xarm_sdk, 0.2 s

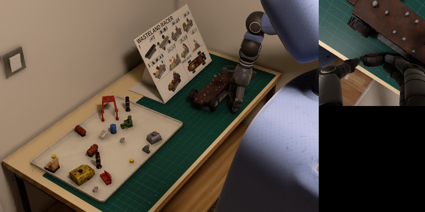R 719 -547 38, 10 11 -99, 73 -69 0, 67, tips 0 -45 177, 15 44 178, -15 44 178. Base. Camera -299 648 1151, 63 -50 -59, -62 -78 -1
arm.set_servo_cartesian([719.5, -546.7, 37.7, -179.8, -8.5, 46.5])
arm.set_gripper_position(372)
arm.move_thumb(0.0, -45.2, 176.7)
arm.move_index(15.2, 44.4, 178.2)
arm.move_middle(-15.2, 43.6, 178.1)
base.move(0.0, 0.0, 0.0)

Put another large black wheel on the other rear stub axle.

arm.set_servo_cartesian([720.9, -544.1, 37.5, -179.4, -1.4, 45.5])
arm.set_gripper_position(376)
arm.move_thumb(0.0, -45.5, 176.7)
arm.move_middle(-15.2, 44.0, 178.2)
base.move(-0.1, 0.0, 0.0)
